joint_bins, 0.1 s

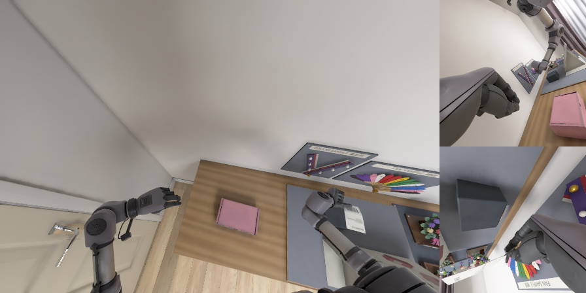R joints -36 35 99 -25 -87 -4, 122 -629 976, -61 -79 -9, 60 -38 -71, 0, tips 11 44 123, 20 47 125, 5 45 62, -12 43 56, -28 40 51. L joints -1 21 121 95 -87 -60, 362 111 1104, 0 -62 -79, 0 79 -62, 0, tips 15 -41 124, 21 -51 126, 5 -49 125, -12 -42 60, -27 -38 55. Torso joints 786. Base. Camera 222 -21 1722, 46 -15 -87, -32 -95 0

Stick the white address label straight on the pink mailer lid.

128 131 134 140 123 138 0 128 128 128 128 128 128 128 128 128 128 128 128 128 128 128 128 128 128 128 128 128 0 128 128 128 128 128 128 128 128 128 128 128 128 128 128 128 128 128 128 128
